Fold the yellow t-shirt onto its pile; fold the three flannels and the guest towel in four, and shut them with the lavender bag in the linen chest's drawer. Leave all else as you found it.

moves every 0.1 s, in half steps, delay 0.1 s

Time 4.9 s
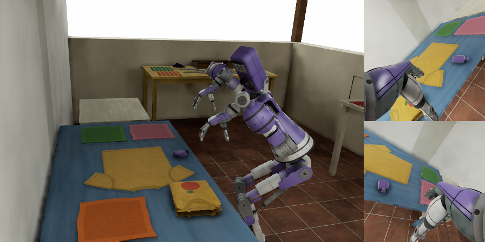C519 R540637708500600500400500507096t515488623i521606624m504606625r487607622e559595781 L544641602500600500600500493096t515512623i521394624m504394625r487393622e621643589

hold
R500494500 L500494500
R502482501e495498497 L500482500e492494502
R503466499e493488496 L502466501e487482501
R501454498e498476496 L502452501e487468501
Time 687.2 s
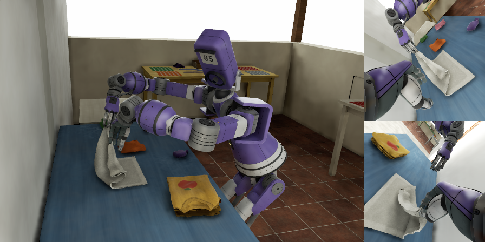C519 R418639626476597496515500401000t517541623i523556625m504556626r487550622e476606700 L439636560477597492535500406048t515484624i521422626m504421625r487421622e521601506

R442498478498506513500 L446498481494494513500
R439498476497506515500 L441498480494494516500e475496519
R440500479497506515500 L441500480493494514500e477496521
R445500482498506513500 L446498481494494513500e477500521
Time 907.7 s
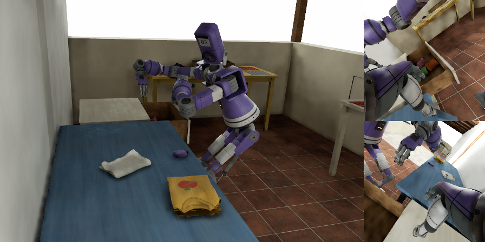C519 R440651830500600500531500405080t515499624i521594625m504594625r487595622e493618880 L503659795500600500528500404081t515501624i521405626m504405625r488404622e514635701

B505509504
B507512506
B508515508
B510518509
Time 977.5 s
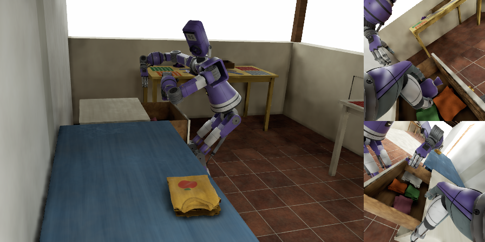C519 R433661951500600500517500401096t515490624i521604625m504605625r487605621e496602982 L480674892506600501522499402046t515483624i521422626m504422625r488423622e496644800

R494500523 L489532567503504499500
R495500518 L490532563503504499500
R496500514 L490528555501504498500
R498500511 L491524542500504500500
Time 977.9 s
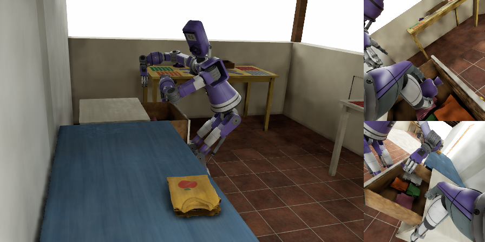C519 R431661955500600500517500401096t515490624i521604625m504605625r487605621e495602982 L479680905508600502519500402046t515483624i521422626m504422625r488423622e495646810

R498500506 L495518533e492490526
L499508516e491486511
L499500504
R500500500 L498500499501500498500
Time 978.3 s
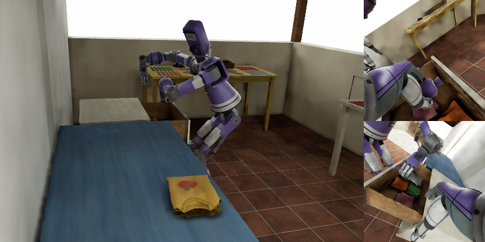C519 R431661957500600500517500401096t515490624i521604625m504605625r487605621e495602982 L477684912508600501517500402046t515483624i521422626m504422625r488423622e493645816

hold
hold
L501510510500502500500e494490508
L498520521e489484517
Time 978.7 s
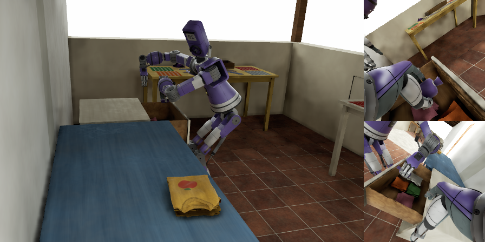C519 R431661957500600500517500401096t515490624i521604625m504605625r487605621e495602982 L477684912509600502517500401046t515483624i521422626m504422625r488423622e493644816

L497530534500504500500e493492532
L496540543501504498500
L495550547501504498500
L495558544500504500500
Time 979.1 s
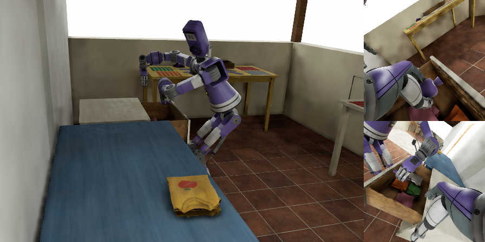C519 R431661957500600500517500401096t515490624i521604625m504605625r487605621e495602982 L477691920510600501514500401046t515483624i521422626m504422625r488423622e493645825

L496560538500504500500
L499564531
L501566520
L501568513
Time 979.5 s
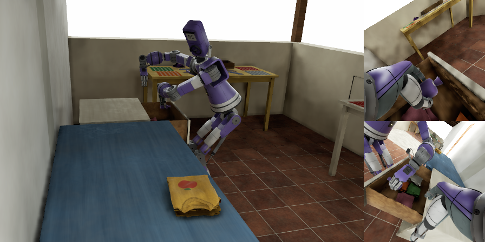C519 R431661957500600500517500401096t515490624i521604625m504605625r487605621e495602982 L476705927510599501512500401046t515483624i521422626m504422625r488423622e497650834

L502566508
L504570505
L504568505
L502562504
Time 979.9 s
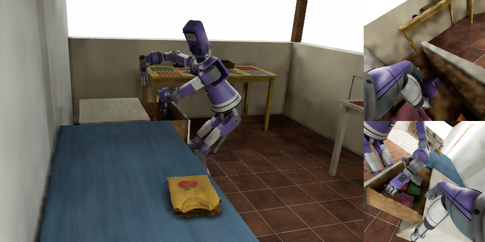C519 R431661957500600500517500401096t515490624i521604625m504605625r487605621e495602982 L477719929510599501512500401046t515483624i521422626m504422625r488423622e502656839

L501550503
L502534501
L500520500
hold
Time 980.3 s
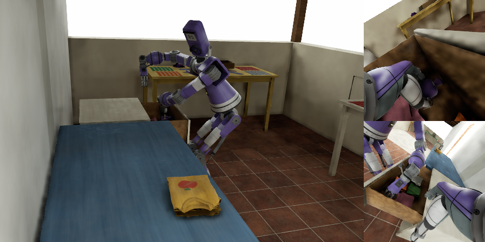C519 R431661957500600500517500401096t515490624i521604625m504605625r487605621e495602982 L477729929510599501512500401046t515483624i521422626m504422625r488423622e505658843

hold
hold
L500502500
L500506500500502500500
L500508500
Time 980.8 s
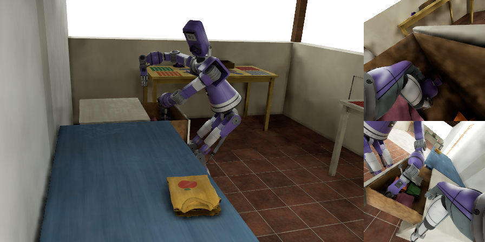C519 R431661957500600500517500401096t515490624i521604625m504605625r487605621e495602982 L477729929510599501512500401046t515483624i521422626m504422625r488423622e506658843

L500510500
L500510500
L500510500
L498510499
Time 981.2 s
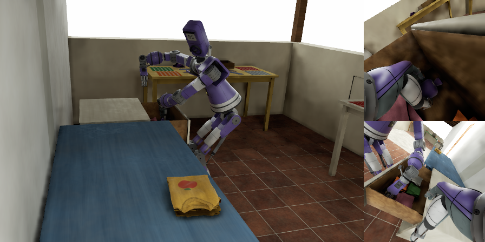C519 R431661957500600500517500401096t515490624i521604625m504605625r487605621e495602982 L477731930510599501511500401046t515483624i521422626m504422625r488423622e506659844

L500510500
L500510500
L500510500
L500510500
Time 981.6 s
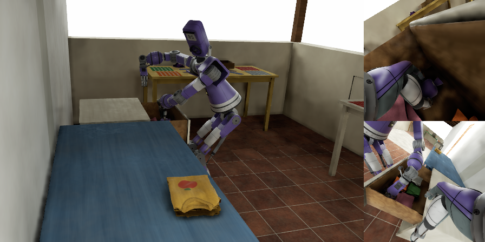C519 R431661957500600500517500401096t515490624i521604625m504605625r487605621e495602982 L477734929510599501511500401046t515483624i521422626m504422625r488423622e507659846

L500510500501500498500
L500508500
hold
L500500500
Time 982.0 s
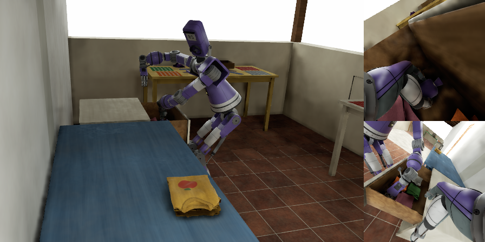C519 R431661957500600500517500401096t515490624i521604625m504605625r487605621e495602982 L477735930511599502511501401045t516483624i521422626m504423624r488423622e508659847

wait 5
Lt499489498i500505499m500503499
Lt499495500i500502500m500501500r500501500
Lt500501500i500499500m500499500r500499500
Lt500501500i500499500
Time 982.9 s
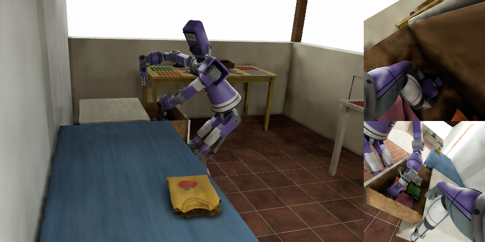C519 R431661957500600500517500401096t515490624i521604625m504605625r487605621e495602982 L477735930511599502511500401048t516484624i521421626m504422625r488423622e508659847

Lt500502500i500498500m500498500r500498500
L500500500499498502500t500502500i500498500m500498500r500497500
Lt500505500i500496500m500496500r500495500
L500498500t500507500i500494500m500493501r500492500
Lm500495501
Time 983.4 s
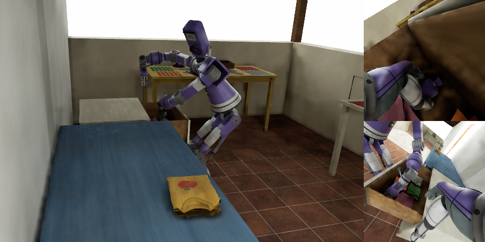C519 R431661957500600500517500401096t515490624i521604625m504605625r487605621e495602982 L477735930510599501512500401055t516488624i521418626m504418625r488418622e508659846

L500498500
L500494500t499502500m500499500
L498486499
L499474497
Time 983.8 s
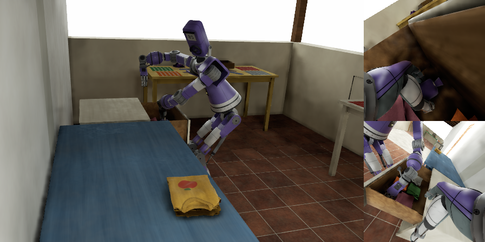C519 R431661957500600500517500401096t515490624i521604625m504605625r487605621e495602982 L477734929510599501512500401064t515493624i521414626m504414625r488413622e507659845

L499462497
L498454496
L498450496
L498450492
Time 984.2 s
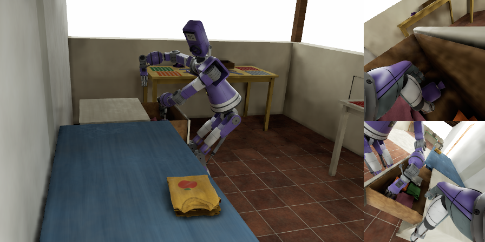C519 R431661957500600500517500401096t515490624i521604625m504605625r487605621e495602982 L477726929510600501512500401064t515493624i521414626m504414625r488413622e504658840

L497448486
L497448472500498500500
L498446460500496500500e478484442
L496444445499496502500
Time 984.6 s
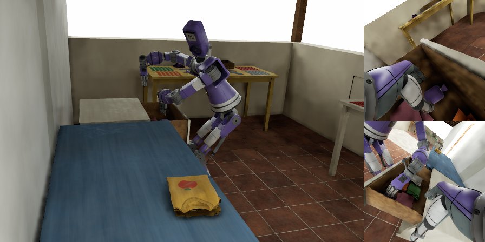C519 R431661957500600500517500401096t515490624i521604625m504605625r487605621e495602982 L476715924509600501513500401064t515493624i521414626m504414625r488413622e500655830

L497444436499494502500
L498440424499494502500
L499440425499494502500
L499462454499496502500
